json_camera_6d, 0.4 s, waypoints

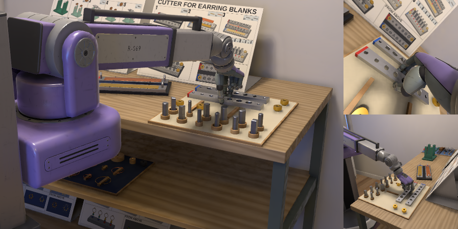R 169 -54 1784, -1 93 37, 45 -32 83, 28, tips 15 25 122, 24 68 123, 6 68 123, -8 30 72, -17 30 62. Base. Camera 626, 1 -93 -37
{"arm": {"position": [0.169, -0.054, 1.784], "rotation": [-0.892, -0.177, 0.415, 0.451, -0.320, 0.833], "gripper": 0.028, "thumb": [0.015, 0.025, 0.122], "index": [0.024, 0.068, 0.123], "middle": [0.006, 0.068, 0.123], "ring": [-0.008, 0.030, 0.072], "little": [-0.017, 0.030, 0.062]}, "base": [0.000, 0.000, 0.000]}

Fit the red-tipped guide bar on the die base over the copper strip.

{"arm": {"position": [0.169, -0.068, 1.778], "rotation": [-0.892, -0.178, 0.415, 0.451, -0.321, 0.833], "gripper": 0.013, "thumb": [0.018, 0.055, 0.110], "index": [0.022, 0.052, 0.119], "middle": [0.006, 0.052, 0.117], "ring": [-0.008, 0.029, 0.065], "little": [-0.016, 0.030, 0.059]}, "base": [0.000, 0.000, 0.000]}
